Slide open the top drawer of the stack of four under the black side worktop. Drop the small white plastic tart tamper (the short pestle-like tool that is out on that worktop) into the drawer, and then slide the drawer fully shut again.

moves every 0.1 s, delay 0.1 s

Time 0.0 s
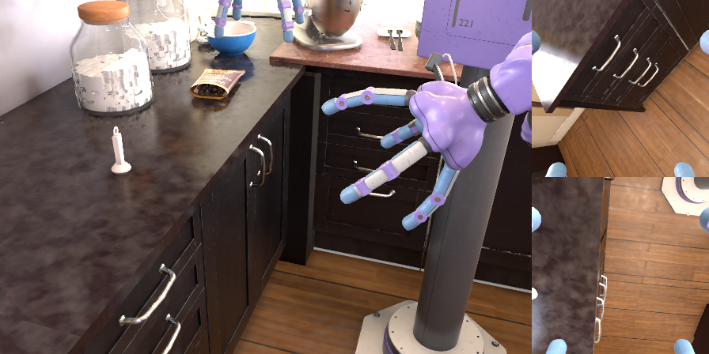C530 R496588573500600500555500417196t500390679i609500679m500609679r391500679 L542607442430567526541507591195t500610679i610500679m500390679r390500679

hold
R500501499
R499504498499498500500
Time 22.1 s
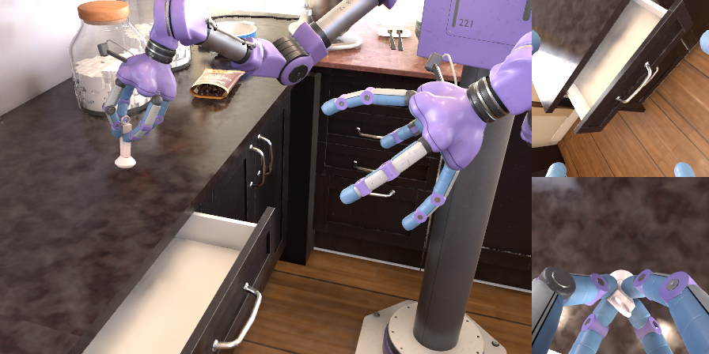C530 R425635523457589485572544554018t500482678i515500678m499520678r486500677 L542607442430567526541507591195t500610679i610500679m500390679r390500679

R518502475490515494500
R517503476490515493500
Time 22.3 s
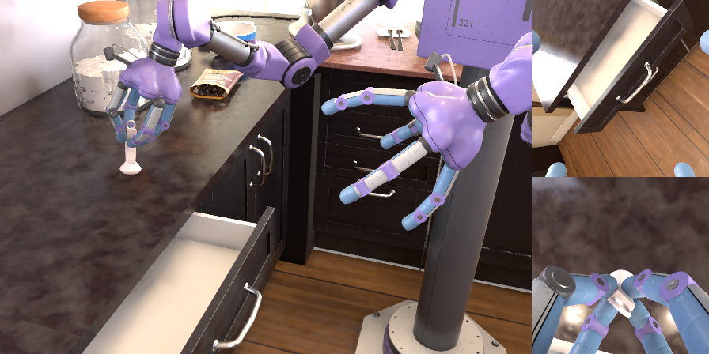C530 R429635517459590483580544542018t500482678i515500678m499520678r486500677 L542607442430567526541507591195t500610679i610500679m500390679r390500679

R517503476490514493500
R517503476490514493500i480498488m503478487r516502490
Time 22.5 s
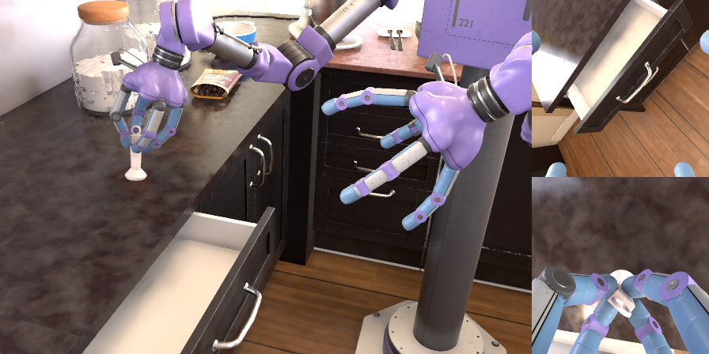C530 R432636512462591481586542530018t500482678i515500678m499520678r486500677 L542607442430567526541507591195t500610679i610500679m500390679r390500679

R518503475490515493500
R518503475490515493500
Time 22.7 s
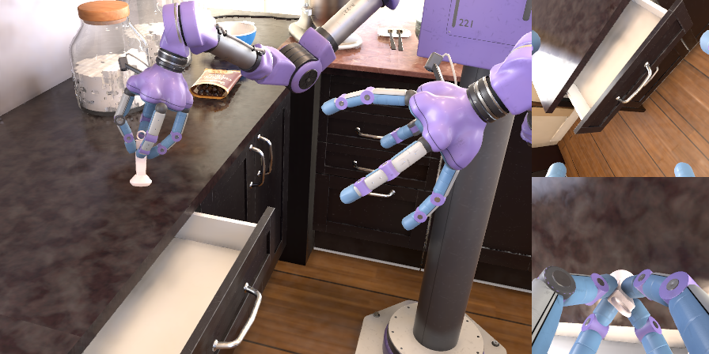C530 R436637507465591478590539517018t500482678i515500678m499520678r486500677 L542607442430567526541507591195t500610679i610500679m500390679r390500679

R517503476490514493500
R517502476490514493500
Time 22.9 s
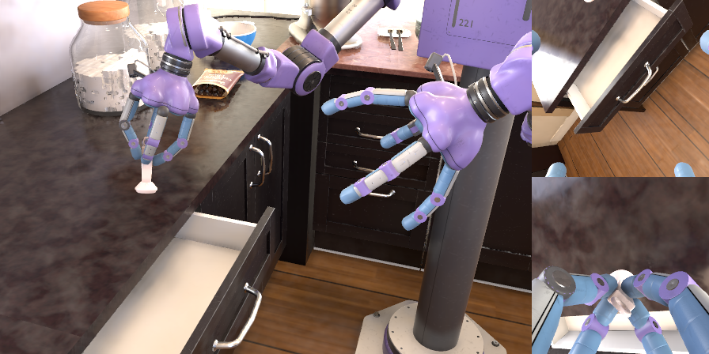C530 R440637501467591475594535504018t500482678i515500678m499520678r486500677 L542607442430567526541507591195t500610679i610500679m500390679r390500679

R517502476490515493500
R517502476490515494500
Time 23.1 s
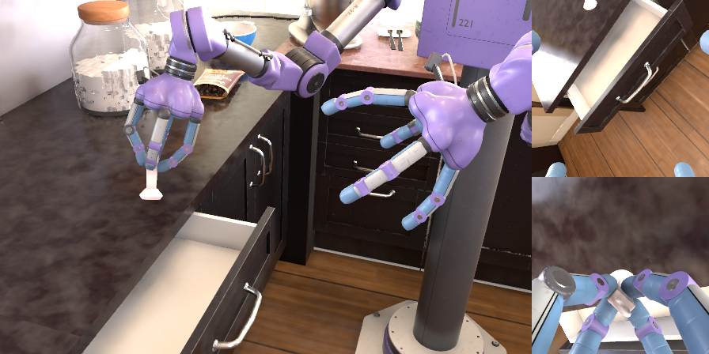C530 R444638496469591472595530491018t500482678i515500678m499520678r486500677 L542607442430567526541507591195t500610679i610500679m500390679r390500679

R518503476489514494500
R518504476489514493500
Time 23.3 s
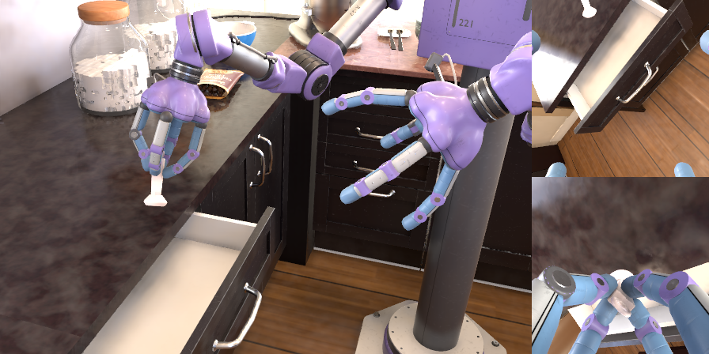C530 R448638491469590469595525479018t500482678i515500678m499520678r486500677 L542607442430567526541507591195t500610679i610500679m500390679r390500679

R517505477490515493500
R516507478490515493500
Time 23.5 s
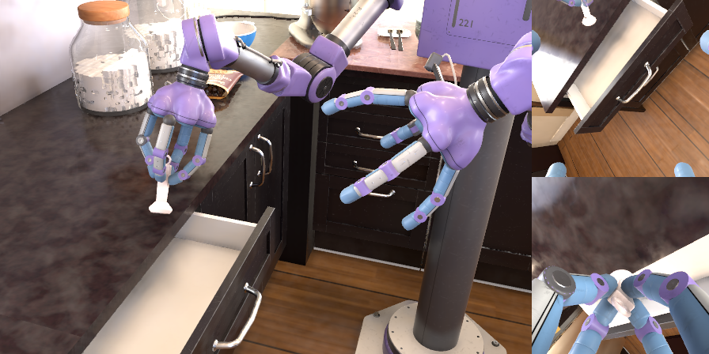C530 R451639486471589465593518466018t500482678i515500678m499520678r486500677 L542607442430567526541507591195t500610679i610500679m500390679r390500679

R515510480490514494500i480498488m504478487r515503491
R514512481490514494500
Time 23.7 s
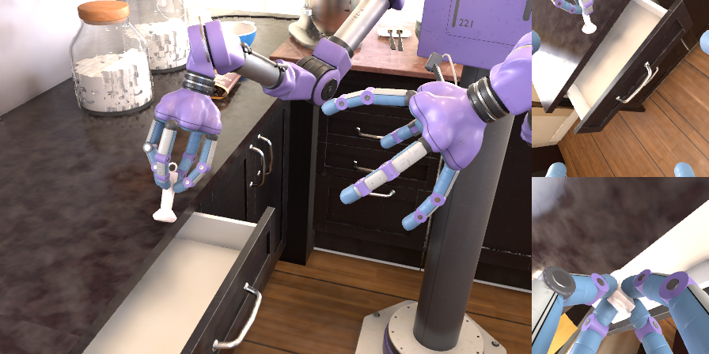C530 R455641481471588462589510456018t500482678i515500678m499520678r486500677 L542607442430567526541507591195t500610679i610500679m500390679r390500679

R513515482490515493500
R513516483489515493500
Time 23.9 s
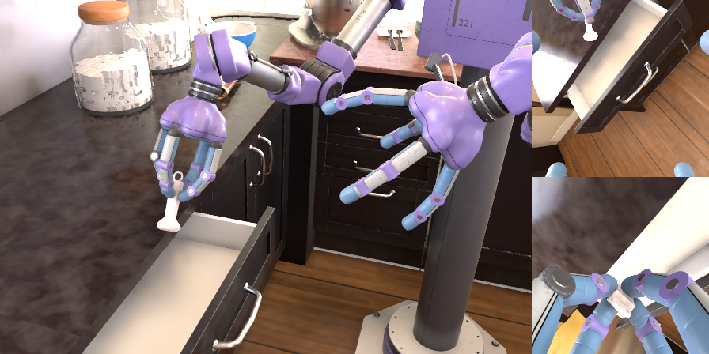C530 R458644477471586459584502445018t500482678i515500678m500520678r486500677 L542607442430567526541507591195t500610679i610500679m500390679r390500679

R513518484489514493500
R512519484490514494500
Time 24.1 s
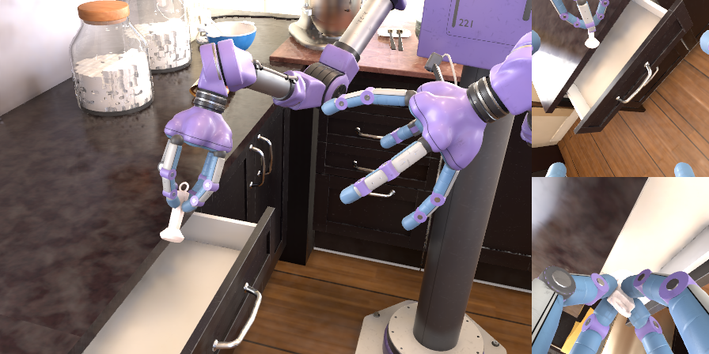C530 R460648474471585455577493437018t500482678i515500678m500520678r486500677 L542607442430567526541507591195t500610679i610500679m500390679r390500679

R511522484490515494500
R509527486490514494500
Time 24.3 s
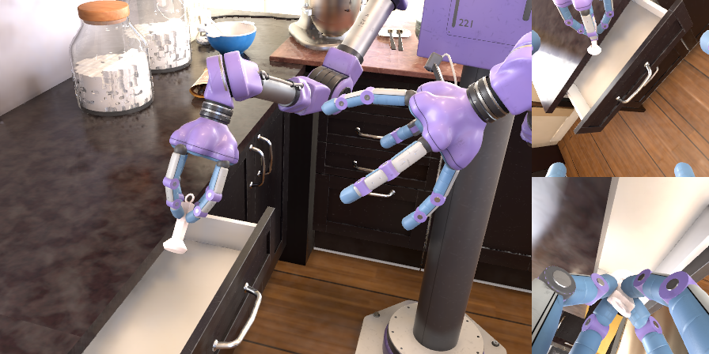C530 R463653470470583453569485429018t500482678i515500678m500520678r486500677 L542607442430567526541507591195t500610679i610500679m500390679r390500679

R506534489491512494500
R502540492493511495500
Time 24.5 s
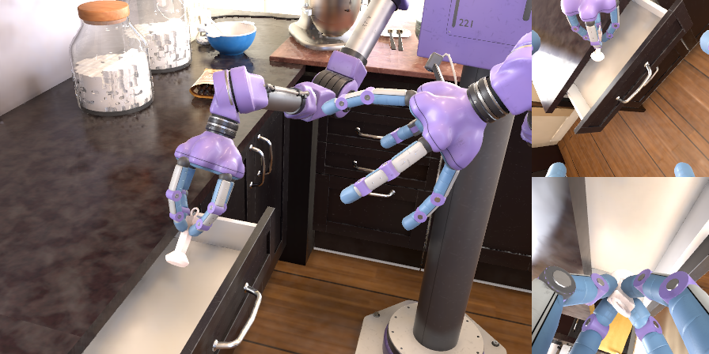C530 R464659467469581450562477425018t500482678i515500678m500520678r486500677 L542607442430567526541507591195t500610679i610500679m500390679r390500679

R499542494494509497500
R498542496495506498500
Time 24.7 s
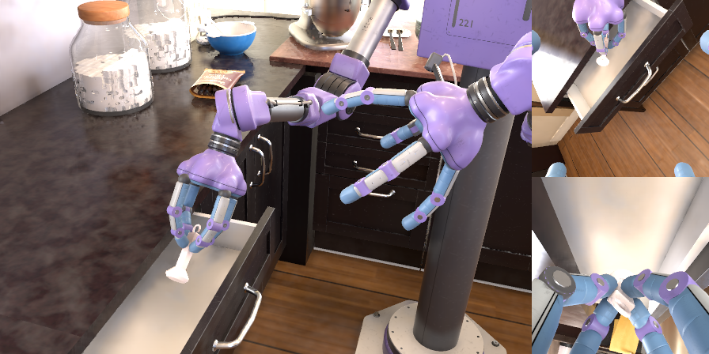C530 R464668466468580449555472421018t500482678i515500678m500520678r486500677 L542607442430567526541507591195t500610679i610500679m500390679r390500679

R498537497497504499500
R498531497498502499500
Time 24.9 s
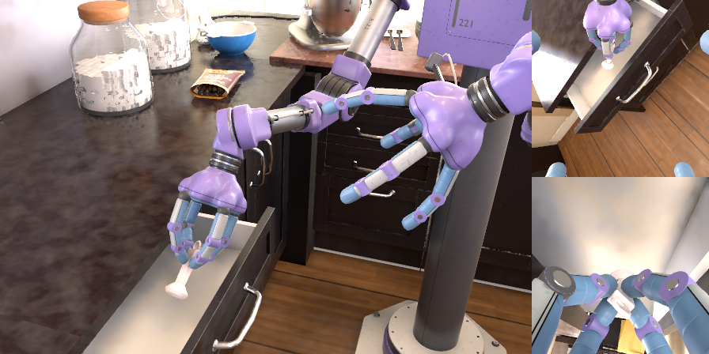C530 R463677465467579448552470420018t500482678i515500678m500520678r486500677 L542607442430567526541507591195t500610679i610500679m500390679r390500679

R498527498
R498523499
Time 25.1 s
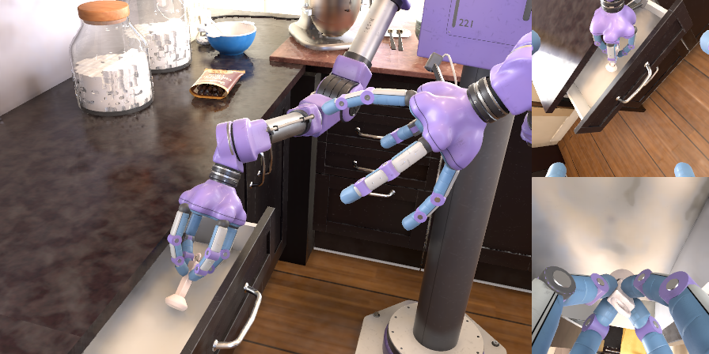C530 R463682464467579448552469420018t500482678i515500678m500520678r486500677 L542607442430567526541507591195t500610679i610500679m500390679r390500679

R499514499m503477486r514502492
hold
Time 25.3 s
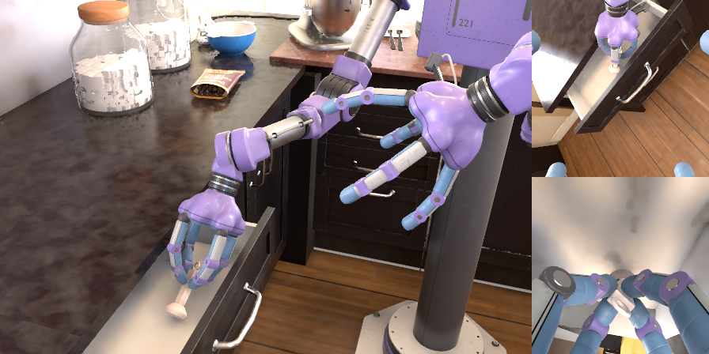C530 R463686464467579448552469420018t500482678i515500678m500520678r486500677 L542607442430567526541507591195t500610679i610500679m500390679r390500679

Rt500508495i486498492m503483490r508502496
hold
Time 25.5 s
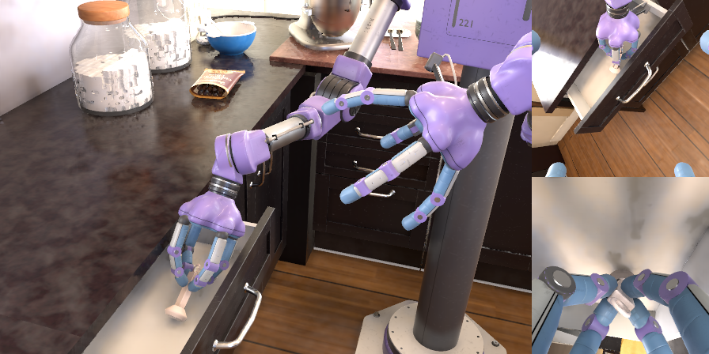C530 R463686464467579448552469420018t500482678i515500678m500520678r486500677 L542607442430567526541507591195t500610679i610500679m500390679r390500679

Rt500507497i489498494m502487493r506502497
Rt500503499i496500498m501496498r502501499
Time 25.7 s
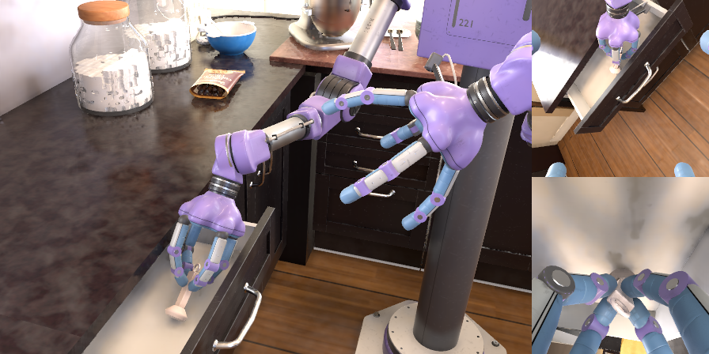C530 R463686464467579448552469420019t500481678i515500678m500519678r485500678 L542607442430567526541507591195t500610679i610500679m500390679r390500679

Rt500499500i501500500m500501500r499500500
Rt500497499i503500500m500503500r497500499
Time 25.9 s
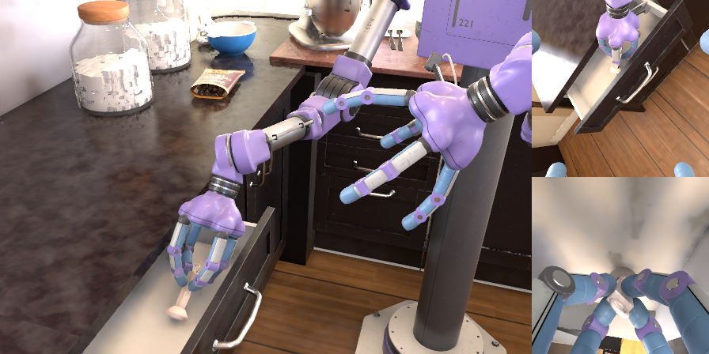C530 R463686464467579448552469420020t500481678i516500678m500520678r484500678 L542607442430567526541507591195t500610679i610500679m500390679r390500679

Rt500495500i505500500m500505500r495500500
Rt500487500i516500500m500513500r484500500
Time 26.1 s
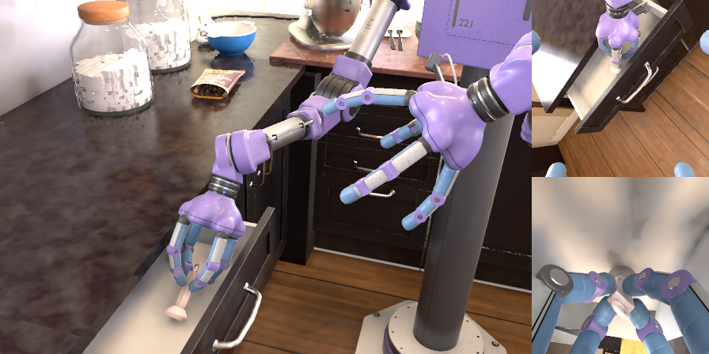C530 R463686464467579448552469420024t500478678i518500678m500522678r483500677 L542607442430567526541507591195t500610679i610500679m500390679r390500679

Rt500490501m500510500r486500501
Ri511500501
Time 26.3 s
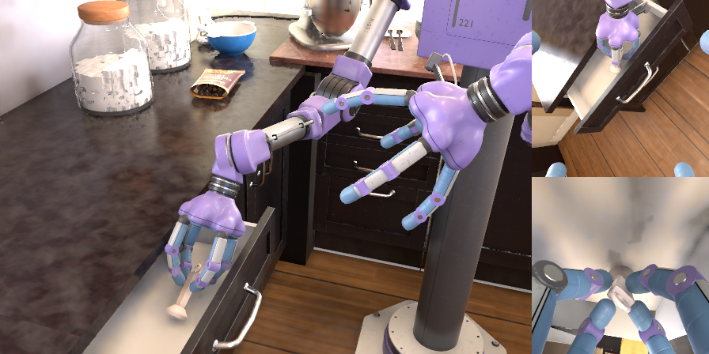C530 R463686464467579448552469420041t500470678i527500678m500530678r473500678 L542607442430567526541507591195t500610679i610500679m500390679r390500679

Rm500502501
Rr498500501
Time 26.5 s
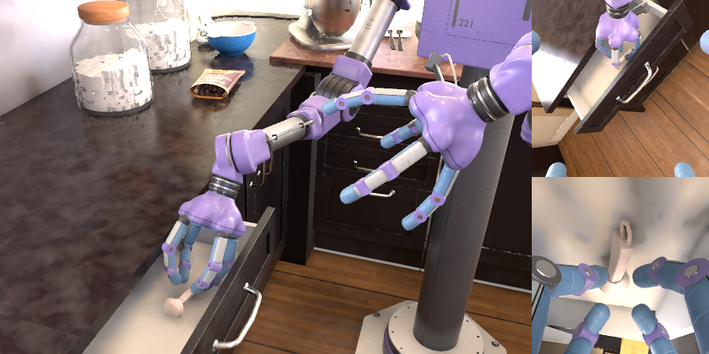C530 R463686464467579448552469420044t500468679i531500679m500532678r469500678 L542607442430567526541507591195t500610679i610500679m500390679r390500679

R500498501
R503490505
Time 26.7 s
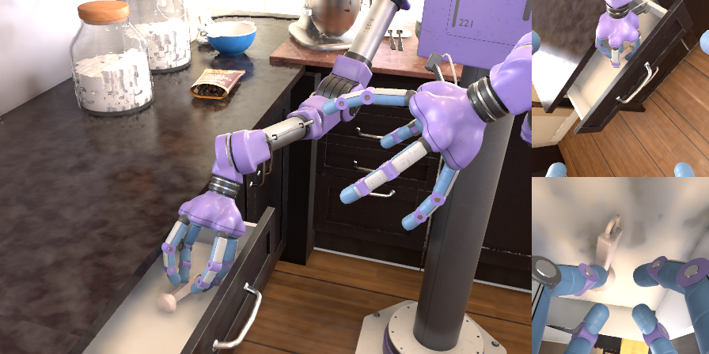C530 R463686464467579448552469420045t500468679i532500679m500532679r468500679 L542607442430567526541507591195t500610679i610500679m500390679r390500679

R506480510
R508471513501500500500
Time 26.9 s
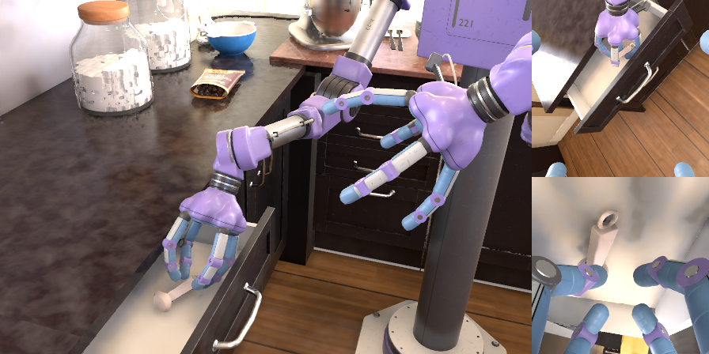C530 R464682466467579448552469420044t500468679i532500679m500532679r468500679 L542607442430567526541507591195t500610679i610500679m500390679r390500679

R509464513503500499500
R511457512505500497500
